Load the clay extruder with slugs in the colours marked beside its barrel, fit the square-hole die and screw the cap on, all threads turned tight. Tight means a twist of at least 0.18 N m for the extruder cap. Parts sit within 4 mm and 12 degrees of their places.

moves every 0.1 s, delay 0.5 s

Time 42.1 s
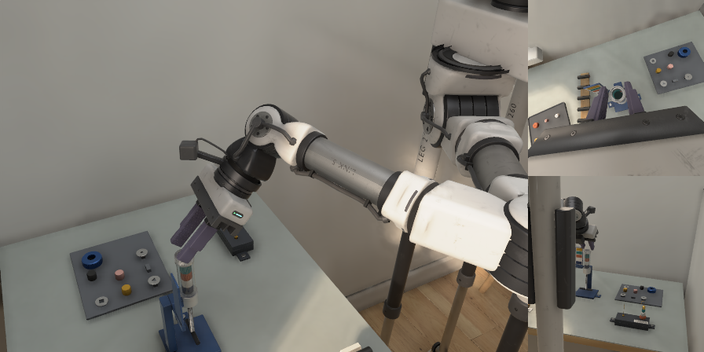C533 R471631395439576476463500593030e576589351

R465531527
R468538525500502501500e460515513
R469541524500502501500e464518513
R471542523
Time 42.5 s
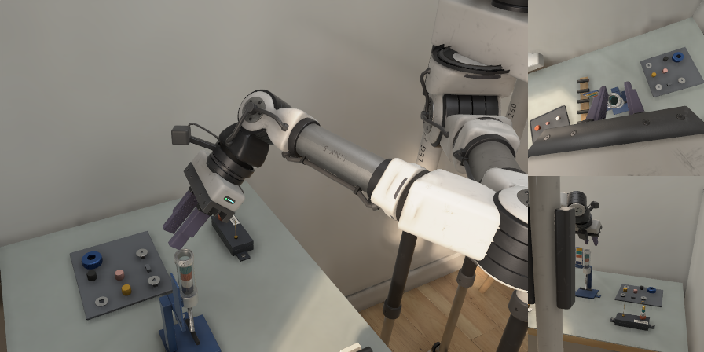C533 R465627400438575477465500594030e568587353

R471543523500502500500
R472543522
R473543520500502501500
R479541516
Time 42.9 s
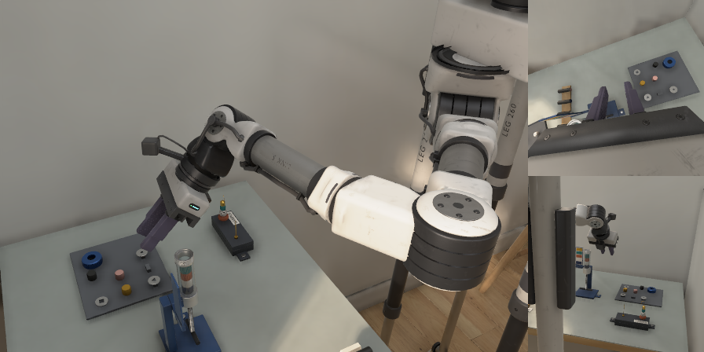C533 R451641410438575478467500594030e551593358

R486538511500502500500
R493533506
R497527502
R499519500
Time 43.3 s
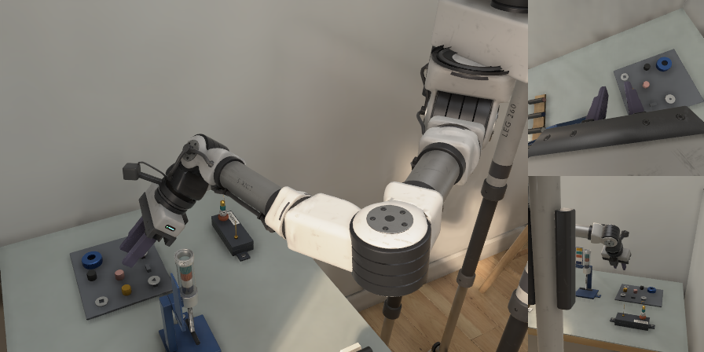C533 R441656418438575479469501595030e541600363

R500510500
R500505500
hold
hold
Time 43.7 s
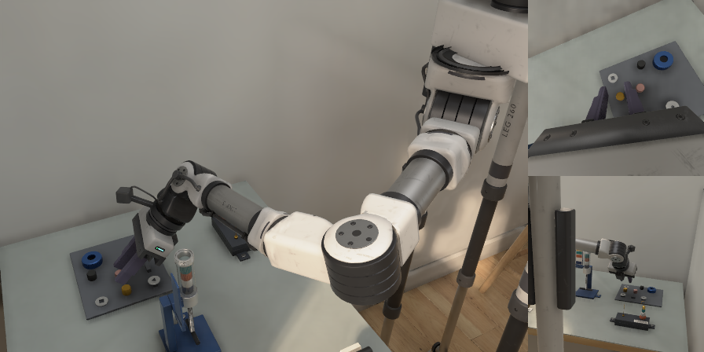C533 R436672423437575480471501596030e534611369

R500500500
hold
hold
hold
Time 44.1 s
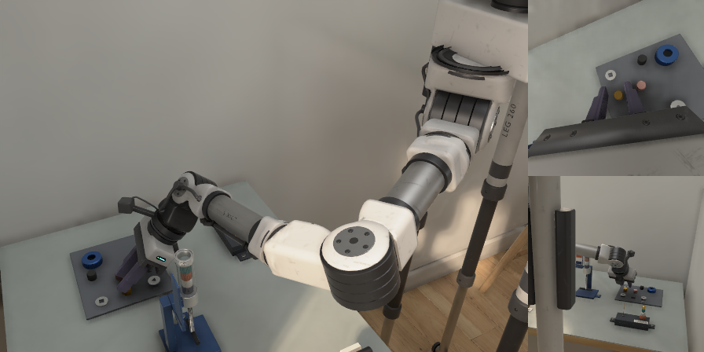C533 R436675423437575480471500596030e534613369

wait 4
R500501500
R500503501
R501506501
R501506501
R501506501500500501500
R500506501e500501500
R501506501500501500495
R500504500
R500502500500500500500
